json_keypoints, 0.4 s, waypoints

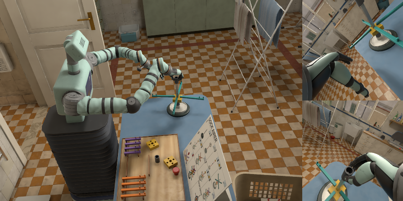R 641 55 256, 2 37 -93, 100 1 2, 18, tips 12 23 104, 21 54 105, 6 52 105. L 505 242 150, 0 0 -100, -100 0 0, 81, tips 13 10 103, 18 -89 104, 3 -90 105. Base. Camera 556 -1429 1256, -5 79 -61, 99 -2 -10
{"right": {"points": [639.6, 11.2, 367.5, 622.4, 55.0, 255.5, 660.5, 55.3, 256.2], "thumb": [12.4, 22.7, 104.1], "index": [20.7, 54.3, 105.3], "middle": [5.5, 52.5, 104.8]}, "left": {"points": [505.8, 242.3, 269.7, 455.2, 242.1, 149.8, 555.8, 242.2, 149.6], "thumb": [12.7, 10.3, 103.3], "index": [17.8, -89.0, 104.3], "middle": [3.5, -89.5, 105.2]}, "base": [0.0, 0.0, 0.000]}

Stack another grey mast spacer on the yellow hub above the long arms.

{"right": {"points": [639.2, 10.7, 304.2, 629.3, 54.5, 192.3, 652.6, 54.7, 192.8], "thumb": [14.2, 36.3, 100.3], "index": [18.9, 44.5, 102.3], "middle": [5.4, 48.7, 103.3]}, "left": {"points": [505.8, 242.4, 269.6, 455.2, 242.3, 149.7, 555.8, 242.4, 149.5]}}
